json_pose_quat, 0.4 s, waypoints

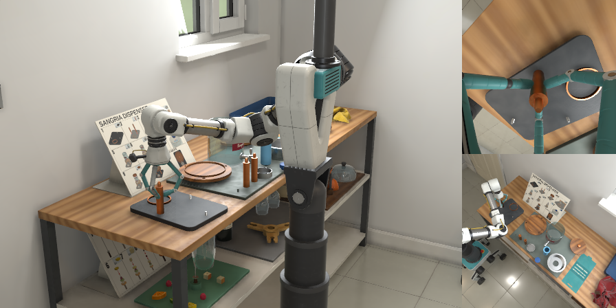R 541 -55 54, 0 0 -100, 34 -94 0, 19, tips 0 -16 166, 14 7 166, -15 8 167. Base. Camera -539 1436 846, 45 -83 -32, -88 -48 -1
{"arm": {"position": [0.541, -0.055, 0.054], "rotation": [0.002, 0.985, 0.172, 0.001], "gripper": 0.019, "thumb": [0.000, -0.016, 0.166], "index": [0.014, 0.007, 0.166], "middle": [-0.015, 0.008, 0.167]}, "base": [0.000, 0.000, 0.000]}

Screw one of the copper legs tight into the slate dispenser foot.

{"arm": {"rotation": [0.001, 0.985, 0.175, 0.002], "gripper": 0.021, "thumb": [0.000, -0.018, 0.166], "index": [0.014, 0.007, 0.167]}}
